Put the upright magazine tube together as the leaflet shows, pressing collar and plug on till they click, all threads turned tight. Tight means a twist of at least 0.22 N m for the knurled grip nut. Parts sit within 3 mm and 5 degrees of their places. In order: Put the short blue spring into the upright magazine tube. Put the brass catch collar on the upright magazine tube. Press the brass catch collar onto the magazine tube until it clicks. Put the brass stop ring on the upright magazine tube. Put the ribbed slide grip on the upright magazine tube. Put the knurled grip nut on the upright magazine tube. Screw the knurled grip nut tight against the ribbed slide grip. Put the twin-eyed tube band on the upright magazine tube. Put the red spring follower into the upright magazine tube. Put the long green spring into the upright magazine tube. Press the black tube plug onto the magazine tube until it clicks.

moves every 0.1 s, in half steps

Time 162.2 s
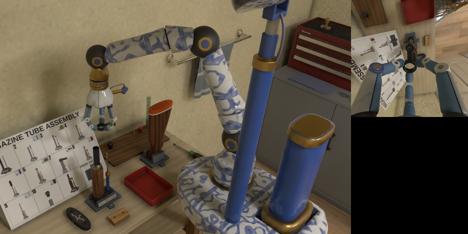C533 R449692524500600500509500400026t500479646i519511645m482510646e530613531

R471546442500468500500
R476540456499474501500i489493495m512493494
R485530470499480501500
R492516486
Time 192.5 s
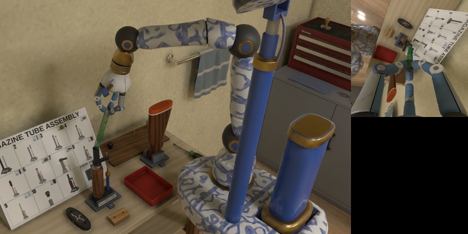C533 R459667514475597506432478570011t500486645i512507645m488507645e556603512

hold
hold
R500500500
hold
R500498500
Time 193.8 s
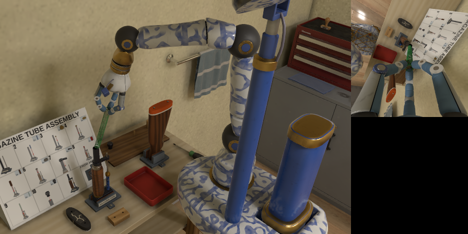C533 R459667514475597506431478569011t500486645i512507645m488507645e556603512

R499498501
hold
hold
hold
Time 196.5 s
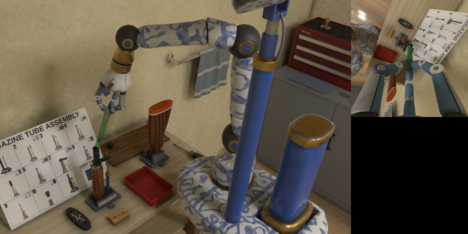C533 R459666514475597506431478569011t500486645i511507645m488506645e556603512

R490498501
R490500501
R493502501
R497504500
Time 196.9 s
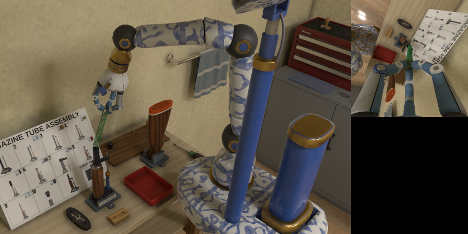C533 R457666514475597506431478569011t500486645i511507645m488506645e554604513

R500506500
R501506501
R503506500
R503504500
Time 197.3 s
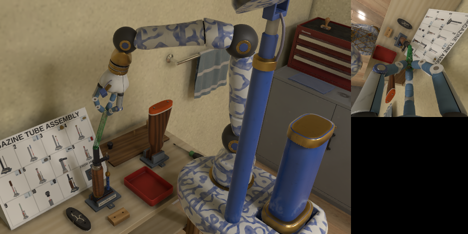C533 R458668514475597506431478569011t500486645i511507645m488506645e554604513

R504504499
R503506500
R503508500
R499498501
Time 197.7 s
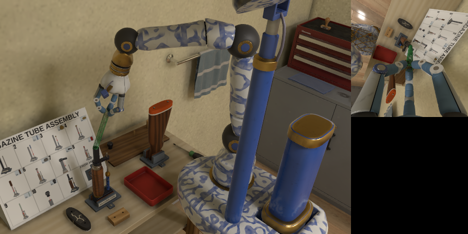C533 R458668514475597506431478569011t500486645i511507645m488506645e555603512

hold
hold
R500500500
hold
hold
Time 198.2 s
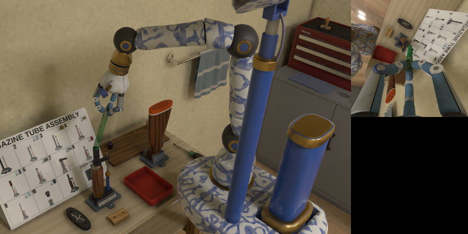C533 R458668514475597506431478569011t500486645i511507645m488506645e555603513

hold
R504498499
hold
R504498499
R501500499
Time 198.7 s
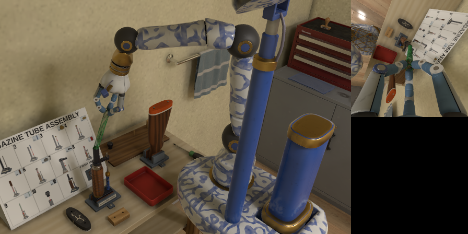C533 R458668514475597506431478569011t500486645i511507645m488506645e555603512

R501502499
R500504500
R500504500
R500504500i478486484
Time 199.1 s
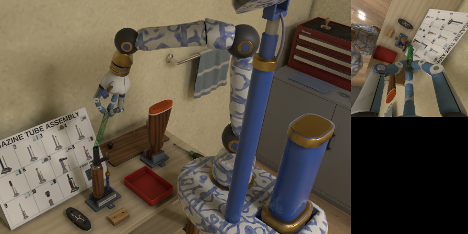C533 R459668514475597506431478569011t500486646i511507645m488506645e555603512

R500504500
hold
hold
hold
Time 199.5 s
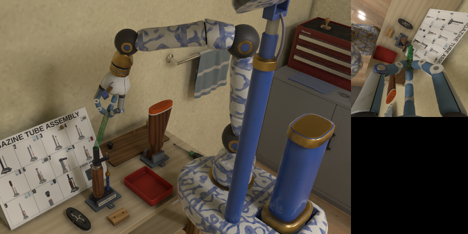C533 R459669514475597506431478569011t500486646i512507645m488506645e555603512

R489500506499502493500
R474500508496502484500
R460502511493500476500
R456506512492500472500
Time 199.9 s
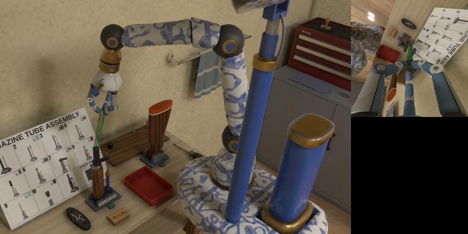C533 R453669515487599502430489570011t500486646i512506645m488506645e545605516

R455512514492500472500
R459518512493500476500
R476538507496500484500t499520488
R493558501499500496500
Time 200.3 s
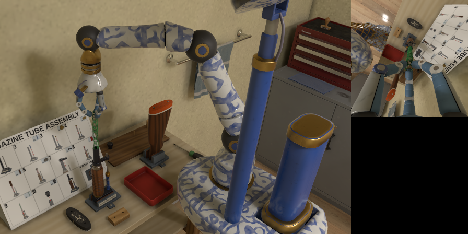C533 R447675517502600498429503570011t500486645i512506645m488506645e527613521

R501566499
R501568499
R500570500501500501500
R500568500
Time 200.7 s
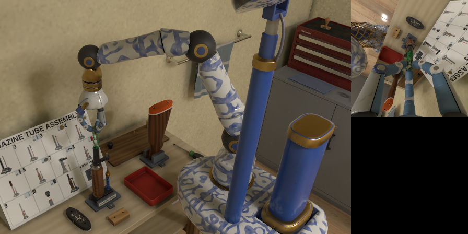C533 R447690517501600499429502570011t500486645i512507645m488506645e526613521

R501566499501500501500
R501566499501500501500
R501560499
R501550499500500503500t500515492i482489489m518490489
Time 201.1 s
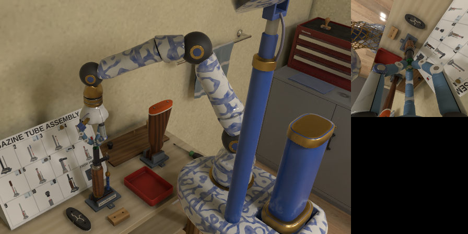C533 R447703517501600500429501570011t500486645i512507645m488507645e524615522

R501528499t500505498i494496497m506496497
Rt500499500i501500500m499500500
Rt500498500m499500500
Ri501500499m499500499
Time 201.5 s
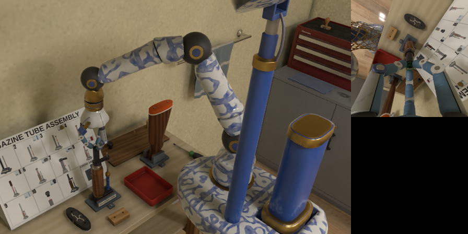C533 R447705517500600500429500570016t500485646i514508646m486508646e523615522

Rt500498499i501500499m499500499
Rt500494500i505503500m495502500
Rt500491501i509505501m491505501
R501500501t500492501
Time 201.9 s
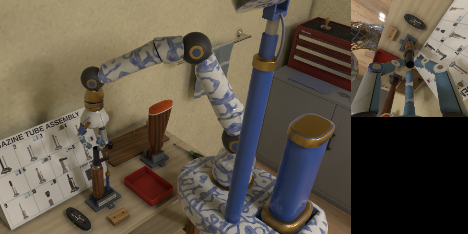C533 R447705517500600499429500570029t500477646i520512646m480511646e523615522

Rt500495501m495503501
hold
hold
R501484510
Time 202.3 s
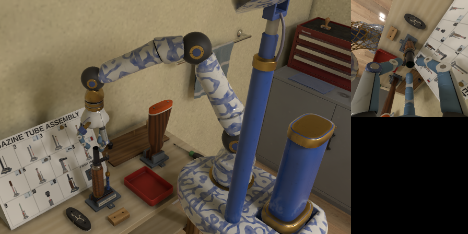C533 R447705517500600499429500570037t500474646i523513646m477513647e523615522

R506470525
R514474554500498500500
R519486579501496499500
R518500595501492499500
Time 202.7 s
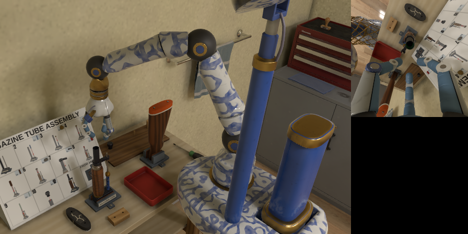C533 R450701530500600500428500569037t500474646i523513646m477513647e527613524

R515510600500490500500
R514522602500488500500
R512528600501488499500
R508538596501488499500
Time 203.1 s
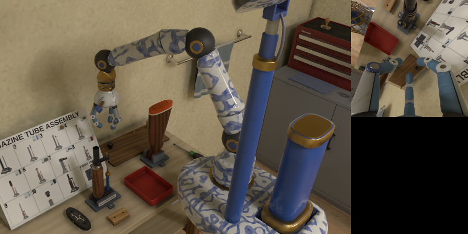C533 R452706551500600500422501562037t500474646i523513646m477513647e527615532

R504546595501488501500
R501552592501488501500
R499556588503488500500
R497564582501488499500
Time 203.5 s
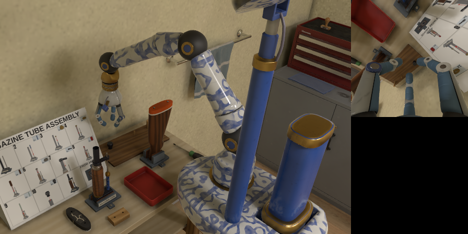C533 R452717570500600500416500555037t500474646i523514646m477513647e522621542

R492568578500486500500
R490572575501486501500
R488576571501488501500
R487580564501488501500
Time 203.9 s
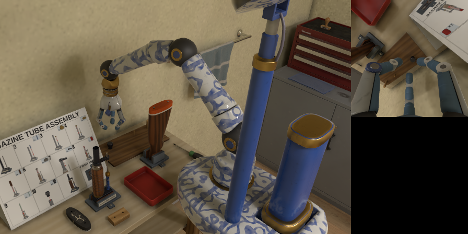C533 R450733585501600499412501547037t500474646i523514646m477513647e516632552

R486582559501490501500
R486580551503494500500
R484576541
R486562528501498501500
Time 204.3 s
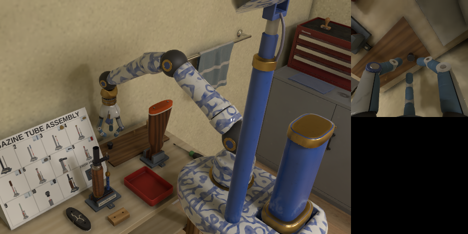C533 R447747595501600500410501543037t500474646i523514646m477513647e510646560

R490544518
R496522510
R499508501
hold
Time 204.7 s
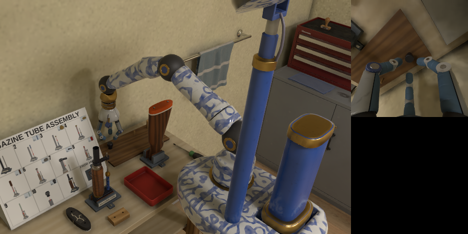C533 R446754597500600500410500543037t500474646i523514646m477513647e508652562

hold
R500498500
hold
R500498500
R500498500
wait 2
R501520499
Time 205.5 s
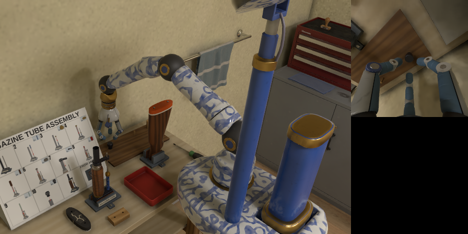C533 R446753597500600500410500543037t500474646i523513646m477513647e508651562

R501538499
R503544500
R501538501
R500528500
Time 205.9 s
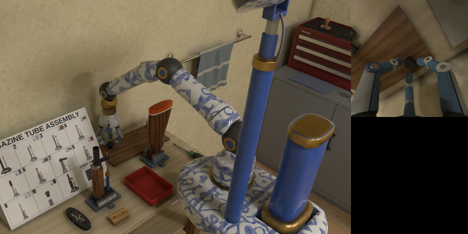C533 R446761597500600500410500543037t500474646i523514646m477513647e506656563

R500518500
R500508500
hold
hold
Rt500505500i496498500m505498500
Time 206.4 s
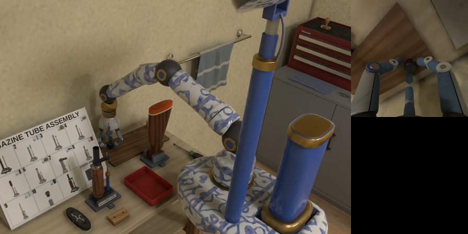C533 R446764597500600500410500543037t500474646i523514646m477513647e506657564

hold
Rt500505500i496498500m505498500
Rt500505500i496497500m505497500
Ri496497500
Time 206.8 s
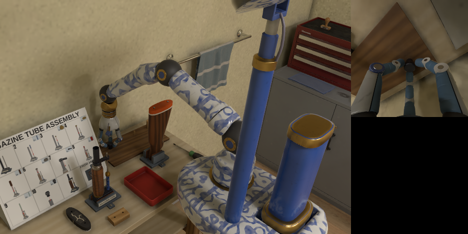C533 R446764597500600500410500543026t500480646i519511646m482511647e506657563

Rt500501500i499499500m502499500
Rt500507496i491495495m510494494
Rt500513494i484491491m517490490
Rt500513494i484491491
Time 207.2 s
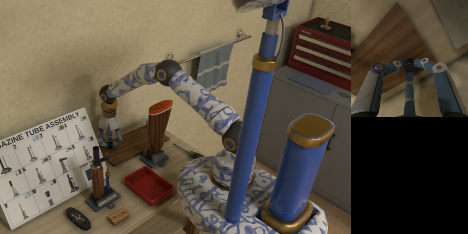C533 R446764597500600500410500543021t500482646i517509646m484510646e506657564

Rt500513493i483491490m517490490
Rt500514493i482490490m518489489
hold
Rt500515492i481488488m520488487
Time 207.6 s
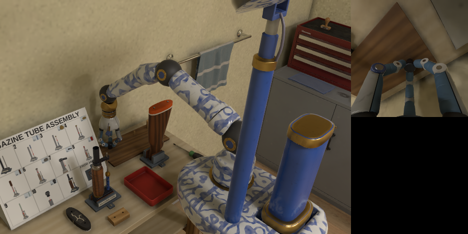C533 R446764597500600500410500543019t500483645i516509645m485509646e506657564

R501488499t500516492i480488488m521487487
R503466497i479488487m521487486
R504438490501502501500t500517491i478487486m522487486
R509418480500504500500
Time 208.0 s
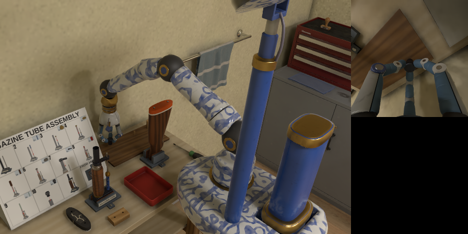C533 R447755596499600501410499543019t500483645i516509645m485509646e507652562

R511406469500504500500t500520489i476486484m524485483
R513400459499506499500e533428473
R510402451499506499500
R509406443499506499500
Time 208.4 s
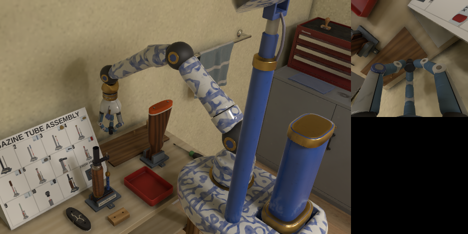C533 R449735587500600501412499547019t500483645i516509645m485509645e514637556

R506410435499506499500
R505414428499506499500
R505420422499506499500
R503424418
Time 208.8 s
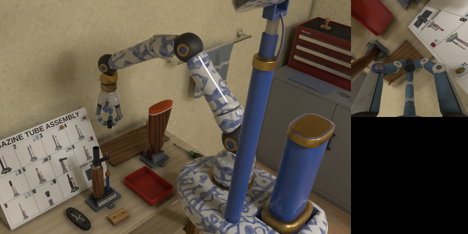C533 R450718572500600501414499551019t500483645i516509645m485509645e520625546

R499430414499506499500
R498436409499506499500
R496442405499506499500
R496446402500506500500
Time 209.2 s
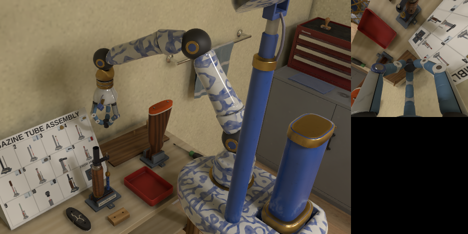C533 R450705552500600501416500554019t500483645i516509645m485509645e524617535

R493454400
R492460398497504500500
R491468400497504500500
R489478404
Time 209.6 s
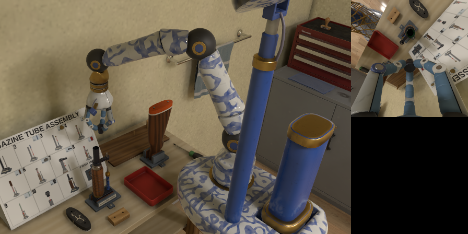C533 R448697531500600501418500557019t500483645i516509645m485509645e527614527

R491488417
R493498436
R496502462
R499502484
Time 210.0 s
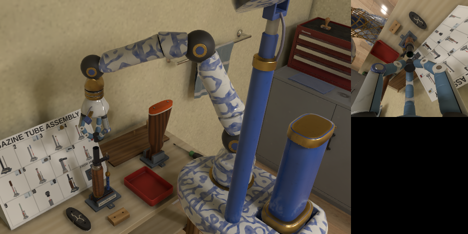C533 R447697519500600501418500557019t500483645i516509645m485509645e526613522

R500500497
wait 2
R500500500
R500502497
R500506494
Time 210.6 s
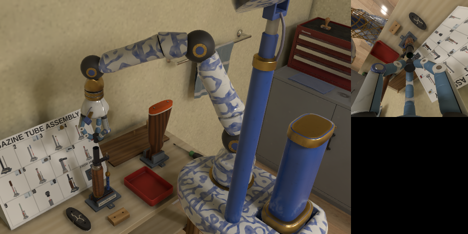C533 R447697519500600500418500557019t500483645i516509645m485509645e526613522

R499506493
R500506494
R500508494
R500508494
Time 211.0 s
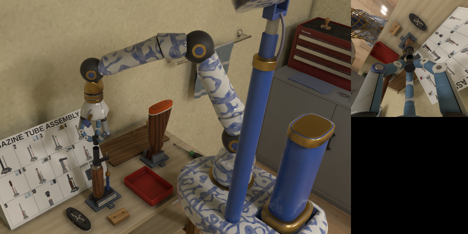C533 R447699518500600500418500557019t500483645i516509645m485509645e525614522

R499508496
R500508497
R501508499
R500506500
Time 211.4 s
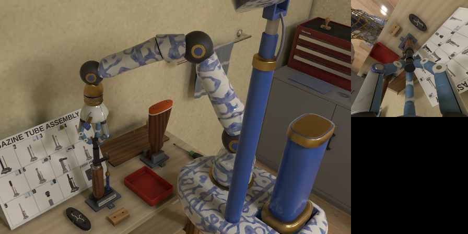C533 R447701517500600500418500557019t500483645i516509645m485509645e524614522

R500506503
R500506503
R500506503
R501506501
